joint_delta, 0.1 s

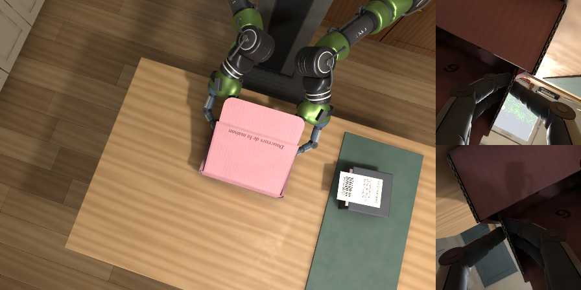R joints -36 -18 114 -53 -77 -15, 493 -95 105, 89 17 -42, 0 93 37, 0, tips 0 -10 143, 12 2 144, -12 8 145. L joints -33 -20 116 -53 -75 -17, 492 112 105, 89 -17 -42, 0 93 -37, 0, tips 0 8 143, 12 -3 145, -12 -10 145. Torso joints 731. Base. Camera 693 -31 933, -18 -6 -98, -31 95 0

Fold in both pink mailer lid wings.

Rt500498500i500502500m500502500 L502501501505497495500t500483492i500519488m500514494 B500500500
